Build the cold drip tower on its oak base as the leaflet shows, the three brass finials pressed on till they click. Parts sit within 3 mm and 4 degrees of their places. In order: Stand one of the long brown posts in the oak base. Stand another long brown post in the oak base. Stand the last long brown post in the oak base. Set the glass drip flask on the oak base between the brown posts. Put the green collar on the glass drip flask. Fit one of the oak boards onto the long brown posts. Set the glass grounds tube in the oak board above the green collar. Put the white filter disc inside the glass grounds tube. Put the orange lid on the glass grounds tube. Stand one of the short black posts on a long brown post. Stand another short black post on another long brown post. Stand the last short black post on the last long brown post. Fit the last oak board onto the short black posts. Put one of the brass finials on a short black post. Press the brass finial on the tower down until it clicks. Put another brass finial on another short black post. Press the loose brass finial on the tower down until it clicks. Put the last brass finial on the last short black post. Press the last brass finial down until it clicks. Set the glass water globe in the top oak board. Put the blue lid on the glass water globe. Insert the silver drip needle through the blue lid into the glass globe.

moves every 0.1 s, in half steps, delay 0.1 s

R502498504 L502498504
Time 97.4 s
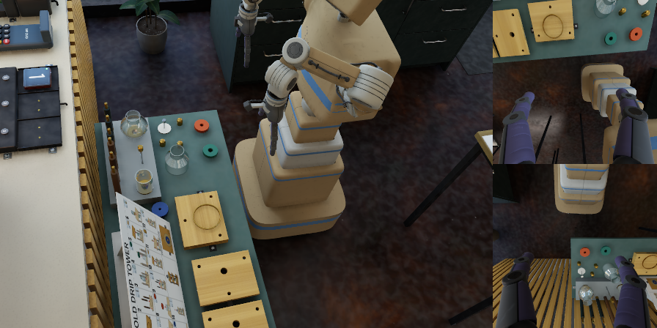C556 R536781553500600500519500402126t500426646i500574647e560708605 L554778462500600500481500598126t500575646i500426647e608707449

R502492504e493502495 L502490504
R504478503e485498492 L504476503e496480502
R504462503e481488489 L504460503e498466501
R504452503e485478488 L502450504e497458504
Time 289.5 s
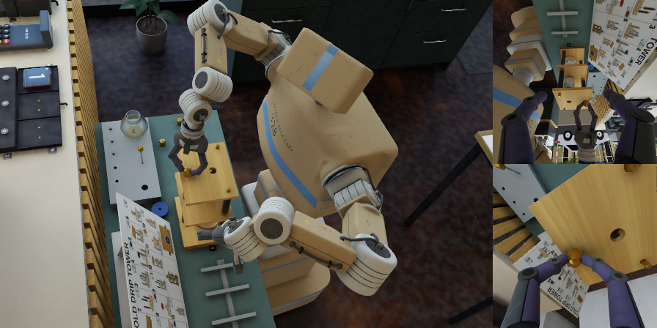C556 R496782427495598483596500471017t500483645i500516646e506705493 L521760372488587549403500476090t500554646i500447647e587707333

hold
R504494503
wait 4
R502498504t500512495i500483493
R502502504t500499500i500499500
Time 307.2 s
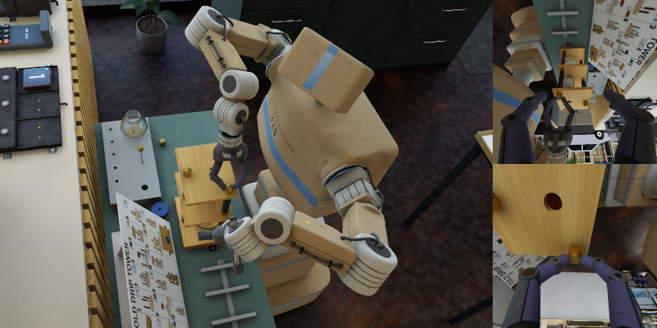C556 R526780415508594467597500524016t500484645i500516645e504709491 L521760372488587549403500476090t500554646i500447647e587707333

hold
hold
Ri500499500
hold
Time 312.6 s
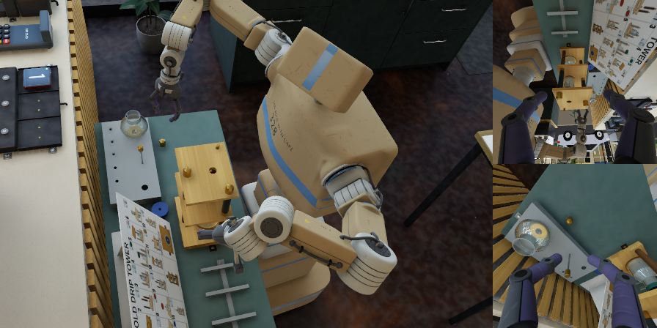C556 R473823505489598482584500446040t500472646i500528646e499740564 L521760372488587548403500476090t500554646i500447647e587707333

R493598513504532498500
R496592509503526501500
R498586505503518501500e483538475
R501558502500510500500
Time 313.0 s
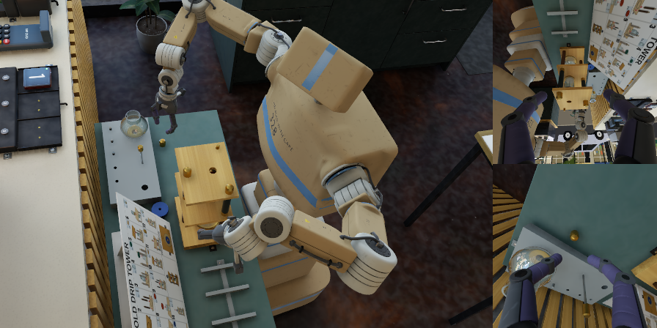C556 R471845508488598488571500429040t500472646i500528646e495750560 L521760372488587548403500476090t500554646i500447647e587707333

R501534497
R502516499
hold
hold
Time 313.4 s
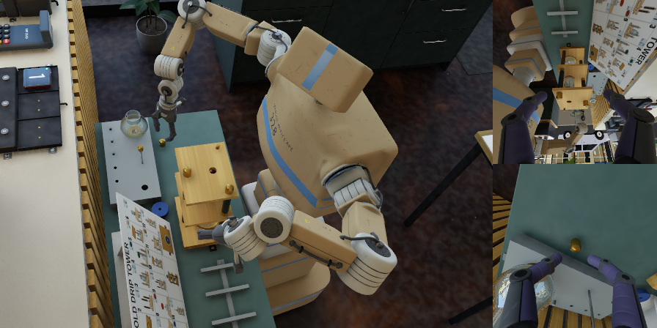C556 R471852508488599488568500427040t500472646i500528646e495752559 L521760372488587548403500476090t500554646i500447647e587707333

hold
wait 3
R503496496
hold
hold
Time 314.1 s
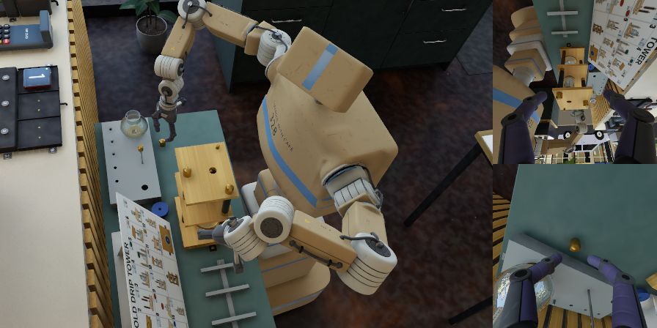C556 R471852508487598488569500427040t500472646i500528646e495752559 L521760372488587549403500476090t500554646i500447647e587707333

hold
R502508499
R501520497
R501534497
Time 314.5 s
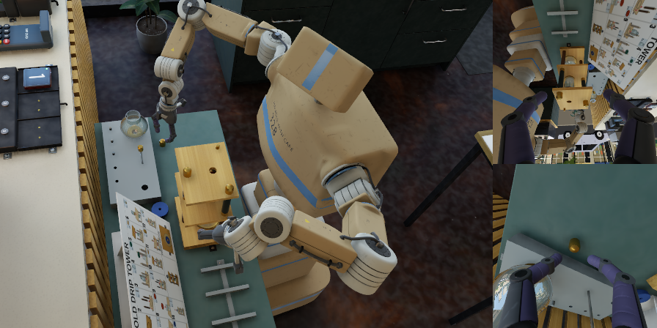C556 R471854507487598488569500427040t500472646i500528646e494754558 L521760372488587548403500476090t500554646i500447647e587707333

R500542500
R502538499
R503524501
R503510501
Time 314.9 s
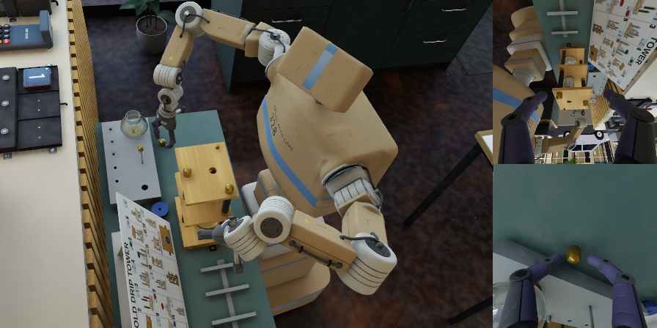C556 R471862507488599488569500427040t500472646i500528646e493758556 L521760372488587548403500476090t500554646i500447647e587707333

hold
hold
R501498502
hold
hold
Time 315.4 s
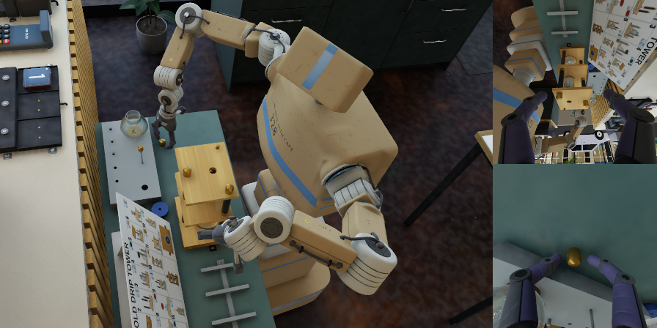C556 R470863507487598488569500427040t500472646i500528646e493759556 L521760372488587549403500476090t500554646i500447647e587707333

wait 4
Rt500504500i500496500
R504498503
Rt500504500i500496500
Rt500504500i500496500
Ri500496500
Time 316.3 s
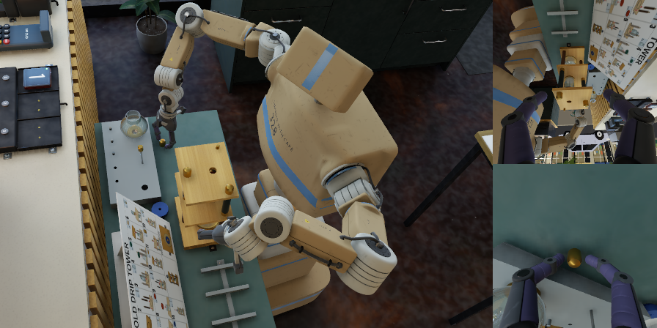C556 R471863508487598488569500427030t500477645i500524646e494759556 L521760372488587549403500476090t500554646i500447647e587707333

Rt500504500i500496500
Rt500504500i500496500
Ri500496500
Rt500499500i500496500
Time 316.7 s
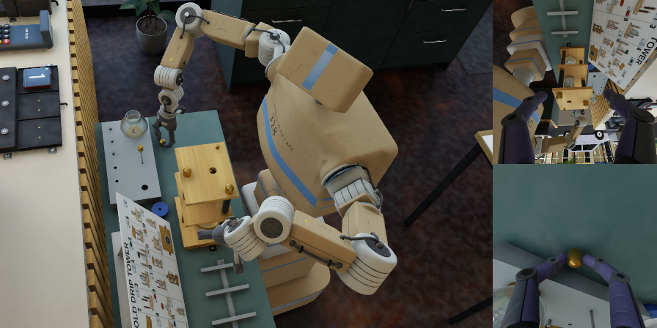C556 R471863508487598488569500427022t500481646i500519647e494759556 L521760372488587549403500476090t500554646i500447647e587707333

R500494500t500499500i500499500
R500484500t500507498i500490497
R502468499500498500500t500515494i500480491
R507442492500496500500t500520492i500473487
R514420484500492500500e498452505
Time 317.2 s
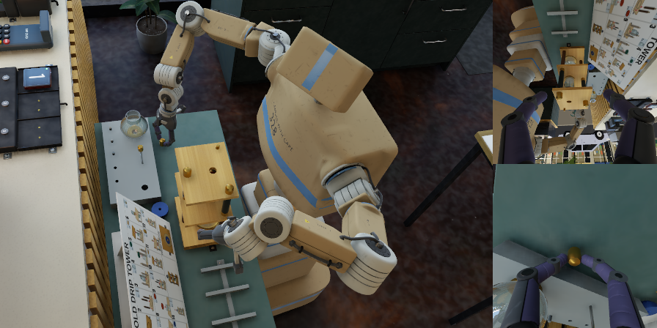C556 R471858507487598488569500428018t500482645i500517646e494755558 L521760372488587549403500476090t500554646i500447647e587707333

R522412469500482500500
R531408455502476499500
R536412446502472499500
R537416444500468500500
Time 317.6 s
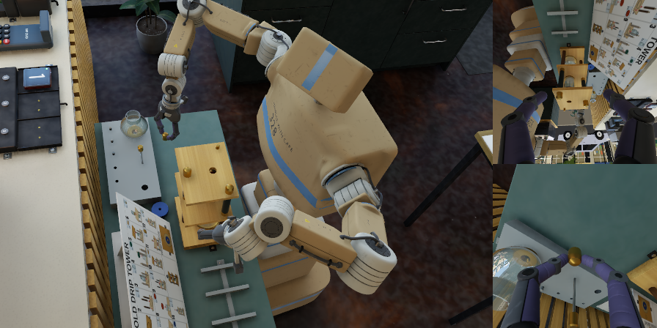C556 R476839500489598486579500438018t500483645i500517646e493744555 L521760372488587549403500476090t500554646i500447647e587707333

R540414446500468500500
R542412450502468499500
R542410454501468497500e497440463
R542410459501470497500e503438465
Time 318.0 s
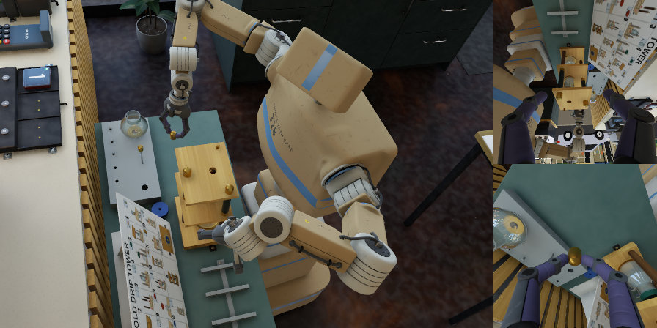C556 R484821488492598484591501459018t500483645i500517646e492733549 L521760372488587549403500476090t500554646i500447647e587707333

R543406461502468499500e506438468
R546408461500468500500e512440470
R547412456499468498500e513442469
R550414452501468497500
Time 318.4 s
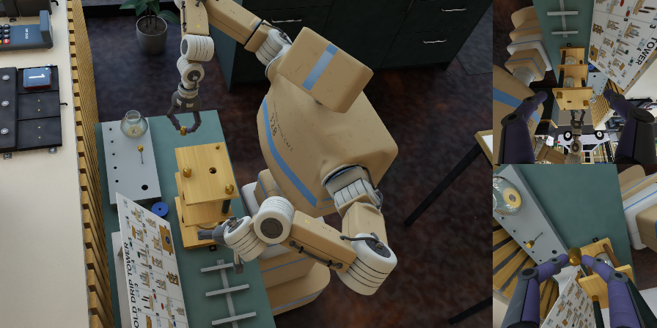C556 R493801479495598483598502481018t500483645i500517646e494719543 L521760372488587549403500476090t500554646i500447647e587707333

R551420445501468497500
R555426441499468498500
R558430437499468498500
R556434438501470497500
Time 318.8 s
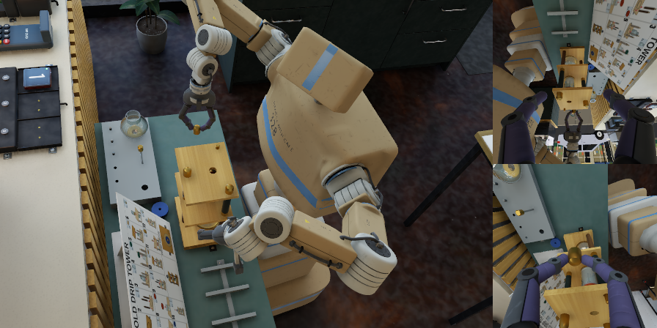C556 R504785467500598483600501505018t500483645i500517646e498708531 L521760372488587549403500476090t500554646i500447647e587707333

R554438439499474498500
R549448446500480500500
R539472458500488500500e520476456
R529498470
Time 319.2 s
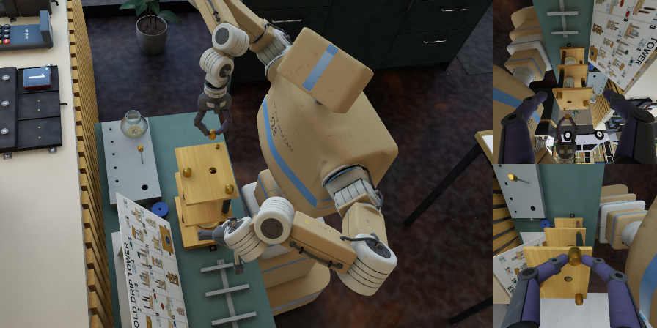C556 R515773454503599484598501522018t500483645i500517646e503700519 L521760372488587549403500476090t500554646i500447647e587707333

R515512486497498499500
R505516497
R502510504
hold
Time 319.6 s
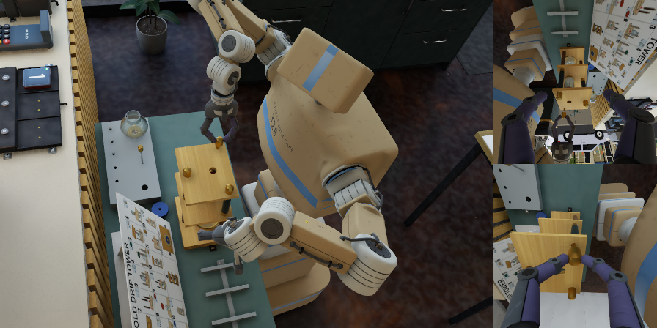C556 R518776451504598483597501524018t500483645i500517646e502702516 L521760372488587549403500476090t500554646i500447647e587707333

hold
hold
hold
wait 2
R502500504
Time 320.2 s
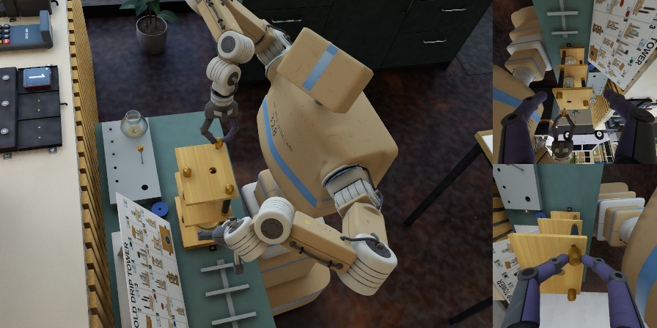C556 R518776451504598483597501524018t500483645i500517646e502702516 L521760372488587549403500476090t500554646i500447647e587707333

R501500506
hold
hold
hold
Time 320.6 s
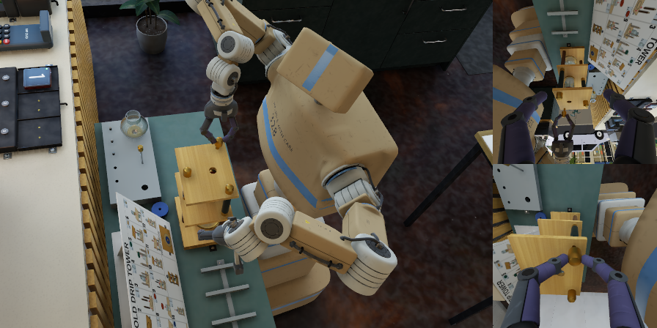C556 R518776451504598483597501524018t500483645i500517646e502702517 L521760372488587549403500476090t500554646i500447647e587707333

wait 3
R501498502
R501498502499500498500
R498498501496500497500
hold
R501500502
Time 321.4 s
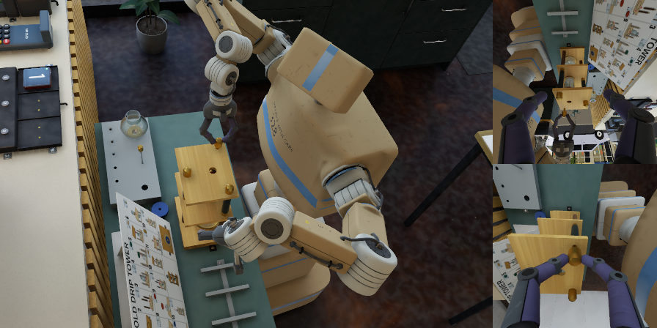C556 R517776451505598482597500524018t500483645i500517646e501703518 L521760372488587549403500476090t500554646i500447647e587707333

R504502503
R504504503
R502508504
R502514504
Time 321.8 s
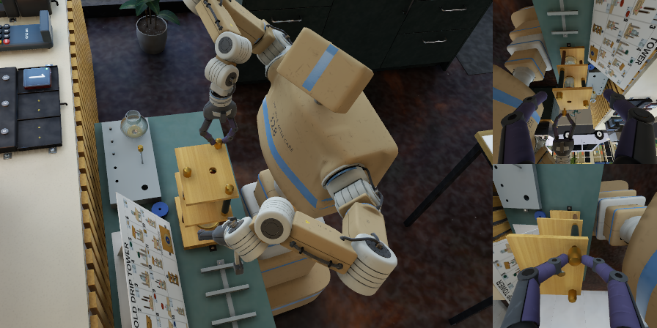C556 R517778451505598482597500524018t500483645i500517646e500704517 L521760372488587549403500476090t500554646i500447647e587707333

R502518504
hold
R502502504
hold
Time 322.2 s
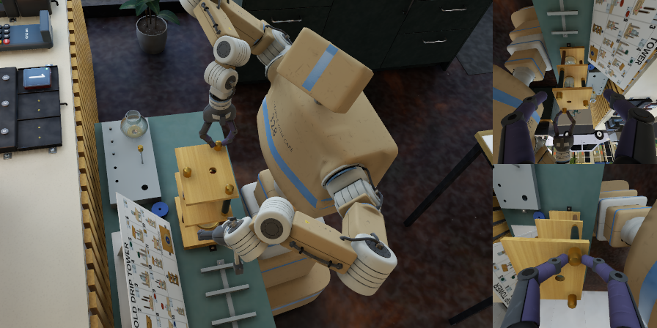C556 R517781451505598481597500524018t500483645i500517646e499705517 L521760372488587549403500476090t500554646i500447647e587707333

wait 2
Rt500509497i500486495
R502498504t500499500i500499500
R502494504t500498500i500502500
R501492502t500498500i500502500
R501490502
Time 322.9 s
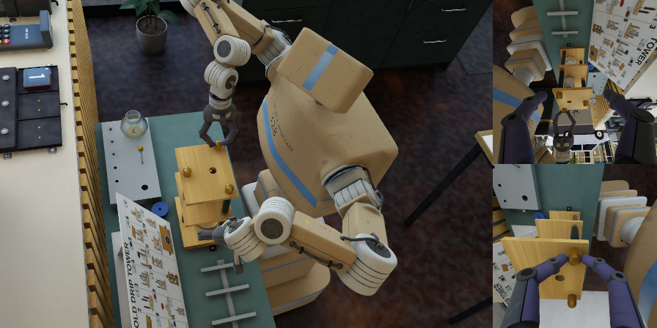C556 R517780451505598481597500524023t500480645i500519646e500705517 L521760372488587549403500476090t500554646i500447647e587707333

R502488504
Ri500501500
Ri500502500
Rt500499500
